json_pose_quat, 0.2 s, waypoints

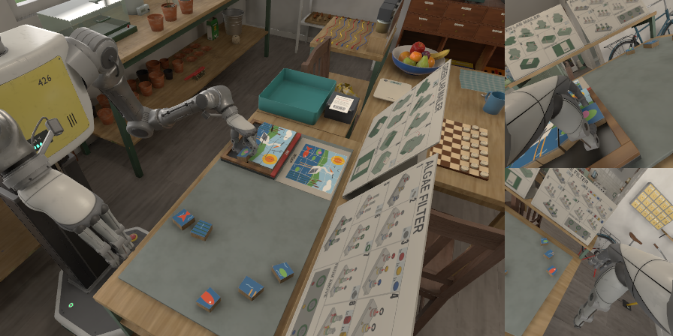R 487 -177 342, 0 0 -100, 100 0 0, 104, tips 9 -10 133, 25 112 135, 7 113 135, -11 113 131. L 461 423 43, 24 -25 -94, -96 9 -27, 24, tips 15 -22 122, 17 -76 123, 7 -49 68, -11 -47 60. Base. Camera 874 -339 835, -32 63 -70, 89 46 1
{"right": {"position": [0.487, -0.177, 0.342], "rotation": [0.000, -0.707, -0.707, 0.001], "gripper": 0.104, "thumb": [0.009, -0.010, 0.133], "index": [0.025, 0.112, 0.135], "middle": [0.007, 0.113, 0.135], "ring": [-0.011, 0.113, 0.131]}, "left": {"position": [0.461, 0.423, 0.043], "rotation": [0.008, -0.650, 0.739, -0.177], "gripper": 0.024, "thumb": [0.015, -0.022, 0.122], "index": [0.017, -0.076, 0.123], "middle": [0.007, -0.049, 0.068], "ring": [-0.011, -0.047, 0.060]}, "base": [0.000, 0.000, 0.000]}

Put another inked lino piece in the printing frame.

{"right": {"position": [0.486, -0.177, 0.342]}, "left": {"position": [0.462, 0.422, 0.043], "rotation": [0.007, -0.650, 0.739, -0.177], "gripper": 0.009, "thumb": [0.016, -0.029, 0.121], "index": [0.018, -0.069, 0.121], "middle": [0.007, -0.048, 0.068]}}
